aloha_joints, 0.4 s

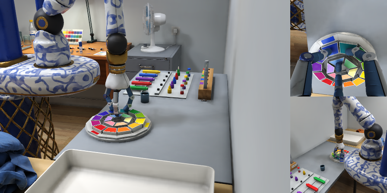R joints -3 38 -19 135 48 15 -40, 358 -76 822, -2 0 -100, 94 -34 -2, 41, tips 0 -29 147, 25 14 145, -25 14 146. Torso joints 575. Base. Camera 716 -1038 1253, -24 91 -35, 97 25 -1
[-0.060, 0.660, -0.334, 2.354, 0.846, 0.269, -0.698, 0.29, 0.000, -0.029, 0.147, 0.025, 0.014, 0.145, -0.025, 0.014, 0.146, 0.575, 0.000, 0.000, 0.000]

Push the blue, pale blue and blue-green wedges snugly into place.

[-0.169, 0.737, -0.411, 2.308, 0.809, 0.309, -0.608, 0.34, 0.000, -0.031, 0.148, 0.027, 0.017, 0.149, -0.027, 0.017, 0.149, 0.573, 0.000, 0.000, 0.000]
